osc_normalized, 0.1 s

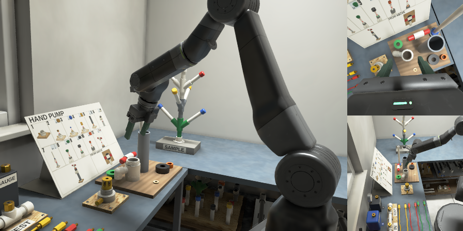R 663 47 203, 38 6 -92, 16 -99 0, 70. Base. Camera -146 614 476, 72 -67 -20, -67 -74 6

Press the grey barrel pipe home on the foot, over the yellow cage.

[0.048, -0.113, 0.033, -0.003, 0.007, -0.048, -0.27, 0.000, 0.000, 0.000]
